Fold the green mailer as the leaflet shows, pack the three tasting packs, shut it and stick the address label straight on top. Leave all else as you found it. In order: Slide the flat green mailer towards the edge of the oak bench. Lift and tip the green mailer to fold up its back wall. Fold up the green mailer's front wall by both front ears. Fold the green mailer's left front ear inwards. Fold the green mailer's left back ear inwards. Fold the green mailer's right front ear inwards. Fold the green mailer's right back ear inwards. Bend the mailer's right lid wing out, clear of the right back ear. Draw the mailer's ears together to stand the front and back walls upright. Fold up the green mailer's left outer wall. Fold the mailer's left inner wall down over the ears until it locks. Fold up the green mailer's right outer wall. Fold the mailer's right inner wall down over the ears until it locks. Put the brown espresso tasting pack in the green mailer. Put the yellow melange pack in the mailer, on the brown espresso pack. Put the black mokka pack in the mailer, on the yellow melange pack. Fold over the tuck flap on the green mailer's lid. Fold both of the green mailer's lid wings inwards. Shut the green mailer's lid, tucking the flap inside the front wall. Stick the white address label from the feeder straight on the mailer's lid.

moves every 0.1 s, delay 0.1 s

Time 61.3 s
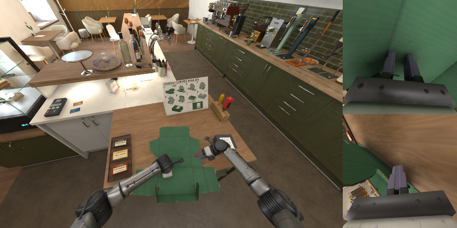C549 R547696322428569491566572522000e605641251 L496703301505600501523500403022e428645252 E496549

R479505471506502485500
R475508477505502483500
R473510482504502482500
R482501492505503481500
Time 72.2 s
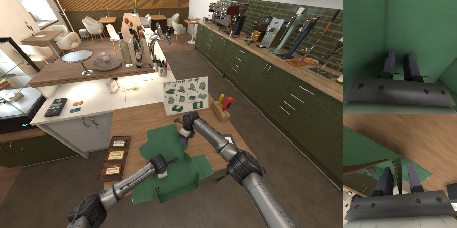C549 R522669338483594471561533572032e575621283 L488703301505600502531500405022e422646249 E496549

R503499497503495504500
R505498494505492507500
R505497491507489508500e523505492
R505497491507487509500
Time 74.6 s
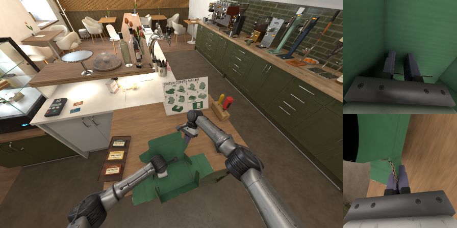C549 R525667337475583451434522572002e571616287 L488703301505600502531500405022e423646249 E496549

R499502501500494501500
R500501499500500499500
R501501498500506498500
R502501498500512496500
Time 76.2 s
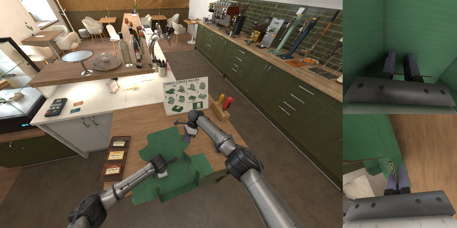C549 R525669339470585456488543590002e572617286 L488703301505600502531500405022e423646249 E496549

R501502498500501499540
R501501499500500500539
hold
hold
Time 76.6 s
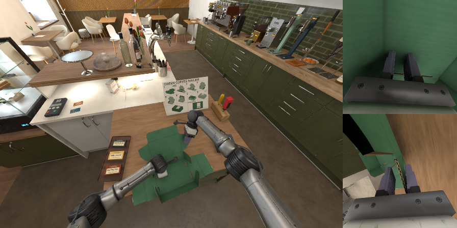C549 R525669339471585456493544589029e571617286 L488703301505600502531500405022e423646249 E496549

hold
R501500500
hold
hold
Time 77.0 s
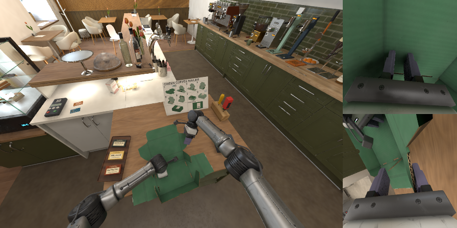C549 R525669340471585456493544589050e571617286 L488703301505600502531500405022e423646249 E496549

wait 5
R503493503
R507484507
R512471514
R515465516501502499460
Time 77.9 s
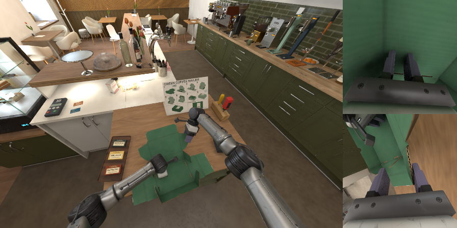C549 R527664342471585456492544589050e572615287 L488703301505600502531500405022e423646249 E496549

R515474505504507497460
R515492488507512495460
R515504477509514495460e551520478
R514506475509515495462
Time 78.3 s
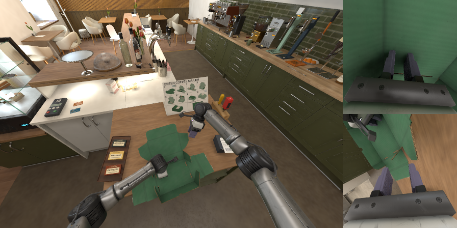C549 R533656342471589466506537593033e582613286 L488703301505600502531500405022e423646249 E496549

R513507475509515495500
R513507475509515495500
R512508476507516495500
R510510479506517495500
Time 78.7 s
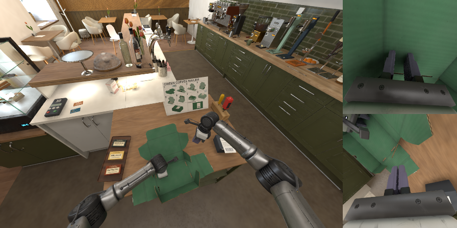C549 R539658331473595486530522593000e601620275 L488703301505600502531500405022e423646249 E496549

R507513483504517497500
R505515487501518498500
R503516490499518499500
R501516491498519500500
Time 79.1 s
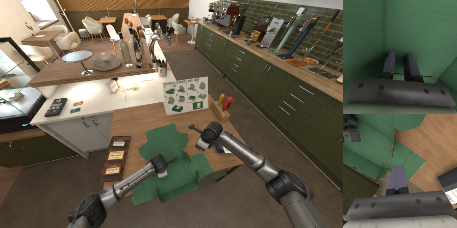C549 R541664325475597498555516582000e608624267 L488703301505600502531500405022e423646249 E496549

R500517492497519500500
R500518492498518500500
R500518492498518500500
R501517492498519500500
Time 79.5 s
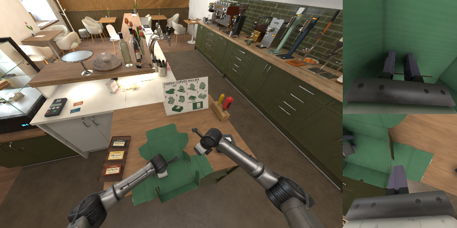C549 R541670322475597501574518565000e609629262 L488703301505600502531500405022e423646249 E496549

R501519492498519500500
R500523492498517501500
R499530494498512501500
R498535496499507500500
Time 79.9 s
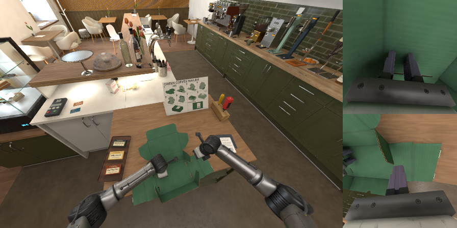C549 R541679319475597505589520542000e609634257 L488703301505600502531500405022e423646249 E496549

R495536497500503499500
R492533497
R486521496501500498500
R480508495502500496500
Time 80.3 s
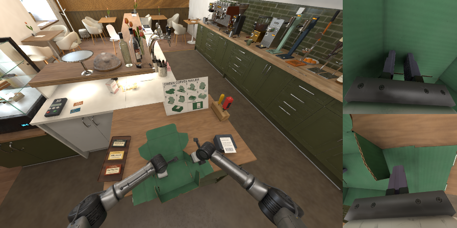C549 R538695317476597506591520536000e604640254 L488703301505600502531500405022e423646249 E496549

R476502493502501496500
R476501491501501496500
R477501491500501494500
R476502494500500492500e478502512
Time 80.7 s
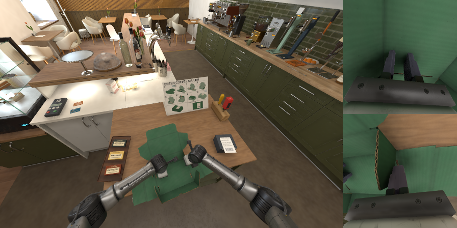C549 R528697314483598508593513535000e597643255 L488703301505600502531500405022e423646249 E496549

R476502498499500492500
R478503501499501492500
R483502501499501494500
R490502500499500496500
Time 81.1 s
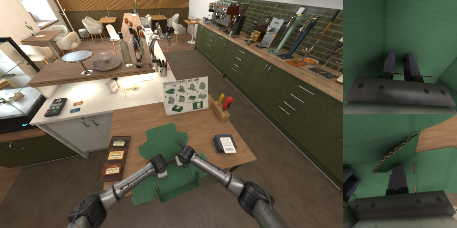C549 R519697314494600508594503534000e586644260 L488703301505600502531500405022e422646249 E496549

R497501501
hold
hold
hold
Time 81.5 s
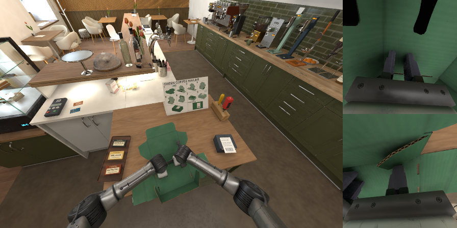C549 R516698315497600507594500534000e582643262 L488703301505600502531500405022e422646249 E496549

R501501495499500499500
R502502489498500499500
R503503482496500499500
R504504476495500498500 L500506497500500499540
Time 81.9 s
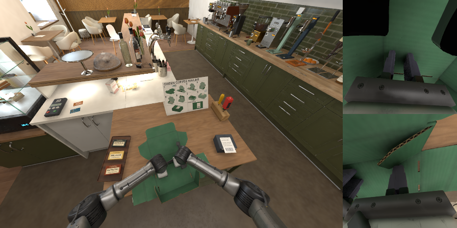C549 R516698312498600505594500534000e582644261 L488703301505600502531500405022e423646249 E496549

R502507475 L500499498500500499540
R500511478498500499500 L501489498500499499540e494496503
R499512486499500500500 L501470500501499499540
R499510496 L499456504500499500540
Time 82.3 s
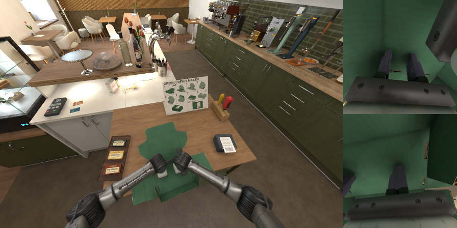C549 R517701303500600500594500534000e584646257 L488701301506600502532500405034e421645250 E496549

R500507500 L495451504498498500540
R501505500 L490454501495498500540
L477468498491499500532
R501506500 L468482497487500500500
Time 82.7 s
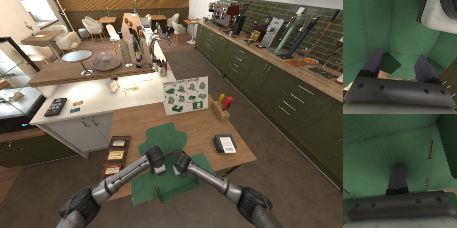C549 R517703301500600500594500534000e584647256 L485679301506600498534496406075e417640254 E496549

L472492497488500500500
L482496498492500500500
L491499498
hold
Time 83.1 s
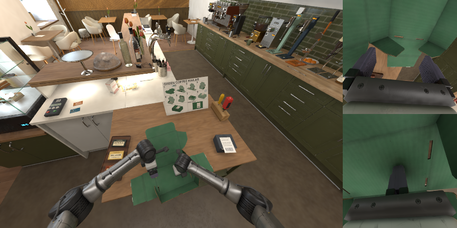C549 R517703301500600500594500534000e584647256 L474676300506598483534482408093e411637254 E496549

hold
hold
L500506500
L500512500
L501516497500501501500
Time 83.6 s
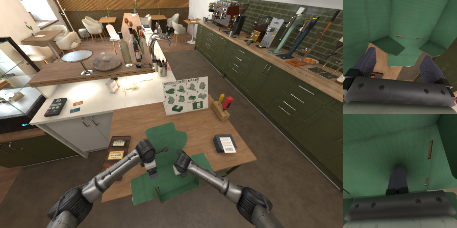C549 R517703301500600500594500534000e584647256 L474676300506598483534482408093e410637254 E496549

L502517494501500501500
L504511488503500501500
L505503484504500501500
L506500481
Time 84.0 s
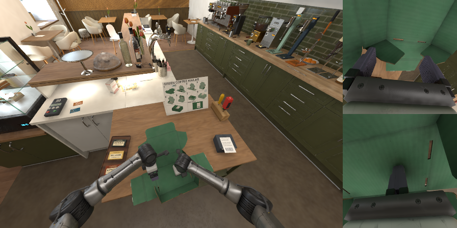C549 R517703301500600500594500534000e584647256 L475683298505599484534483407093e411639252 E496549

L507501480499500500500
L507502480496500499500
L507503479494500498500
L508503479494500498500
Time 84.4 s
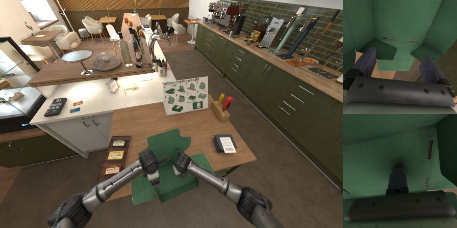C549 R517703301500600500594500534000e584647256 L478683291504599486534486407094e410642248 E496549

L507503481495500498500
L504504489499500500500
L501505497504500501500
L500505499506500502500
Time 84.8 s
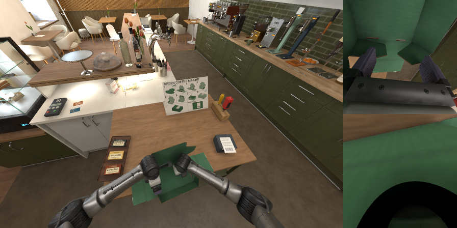C549 R517703301500600500594500534000e584647256 L481684283507598480533479408094e410644245 E496549

L499505500505500502491
L498504502503500501500
L498505504502500501481
L498505504502500501500
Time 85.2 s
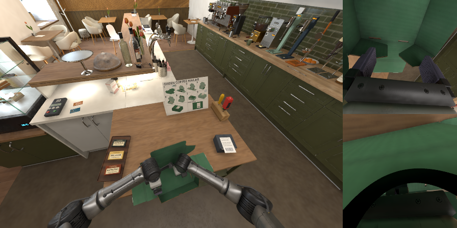C549 R517703301500600500594500534000e584647256 L481685283504599488534487407093e410644245 E496549

L498506504503500501481
L498506505505500501500
L498506505507500502489
L498506505508500503500
